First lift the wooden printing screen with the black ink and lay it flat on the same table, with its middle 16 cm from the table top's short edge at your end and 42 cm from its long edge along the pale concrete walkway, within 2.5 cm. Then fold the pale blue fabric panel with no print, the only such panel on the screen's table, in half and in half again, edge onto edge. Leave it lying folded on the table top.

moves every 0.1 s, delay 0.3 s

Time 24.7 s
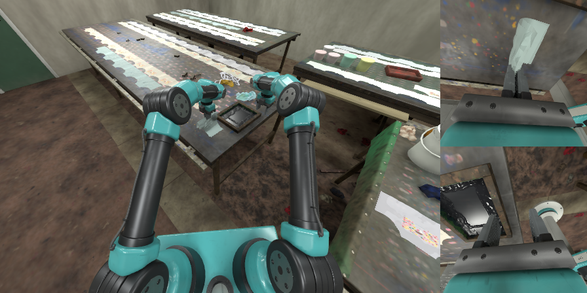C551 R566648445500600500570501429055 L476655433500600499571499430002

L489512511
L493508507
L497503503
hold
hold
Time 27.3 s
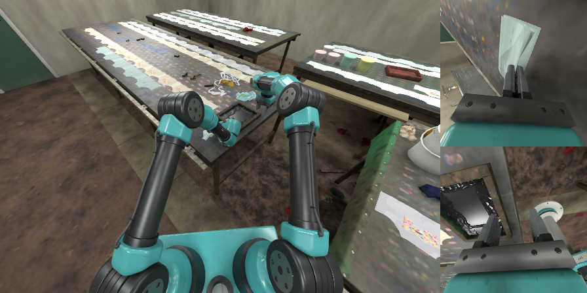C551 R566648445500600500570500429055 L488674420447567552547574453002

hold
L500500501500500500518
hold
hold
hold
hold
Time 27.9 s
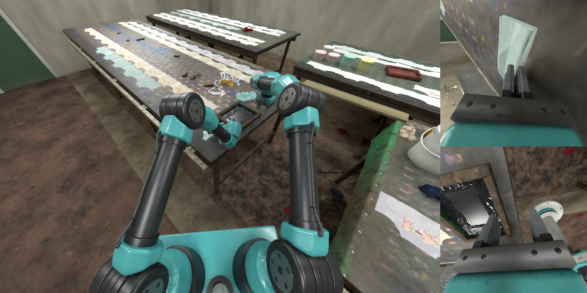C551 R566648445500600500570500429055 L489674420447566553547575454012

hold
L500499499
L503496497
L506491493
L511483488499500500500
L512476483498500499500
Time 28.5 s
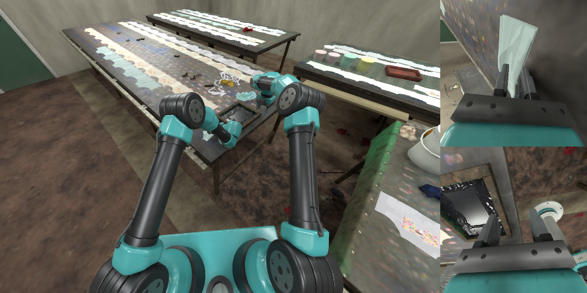C551 R566648445500600500570500429055 L489673420447566553547575454020

L503476478495500494500
L488481476490500490500
L479486477488500488500
L475490479487500488500
L473491480487499488500
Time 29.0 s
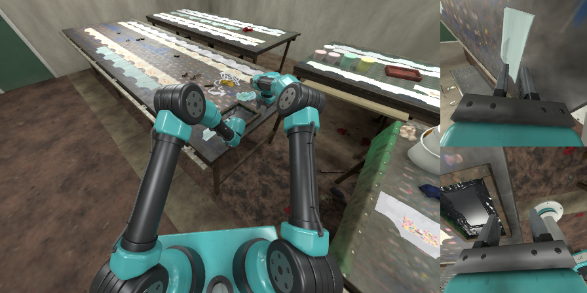C551 R566648445500600500570500429055 L491663410452574548553567448020

L474491480487499488500
L475491480487500488500
L474490481487500488500
L474490480487500487500
L475491480487500488500
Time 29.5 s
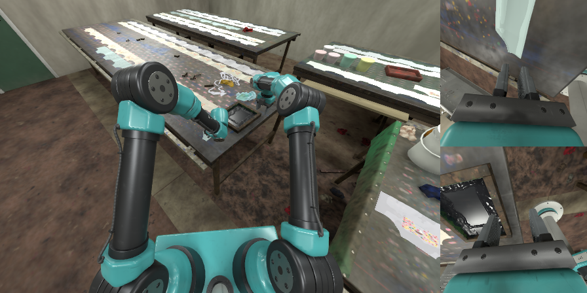C551 R566648445500600500570500429055 L477657399471592528565540436020

L478491482488500490500
L481492485490500491500
L486494488493500493500
L491496493495500496500
L496499497
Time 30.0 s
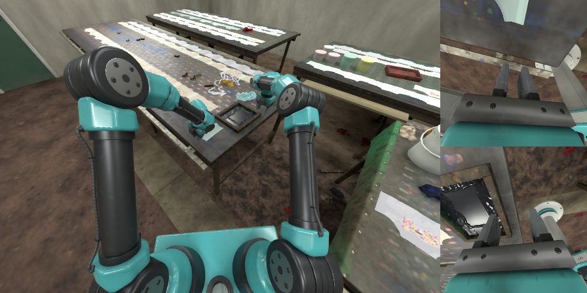C551 R566648445500600500570501429055 L465652389492599508571511430020

L499500499
hold
hold
hold
hold
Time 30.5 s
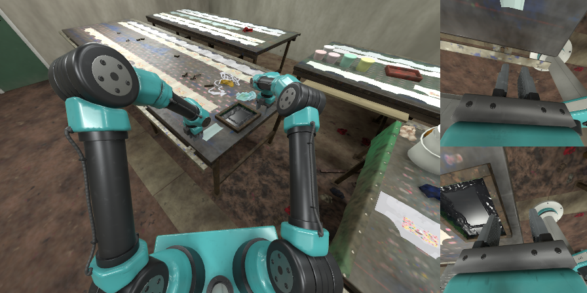C551 R566648445500600500570500429055 L462651387496600503571505430020

hold
hold
hold
hold
hold
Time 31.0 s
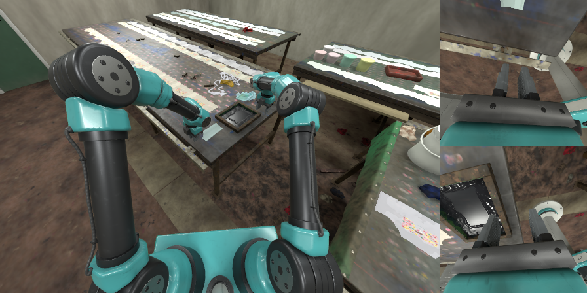C551 R566648445500600500570500429055 L462651387496600503571505430020

done
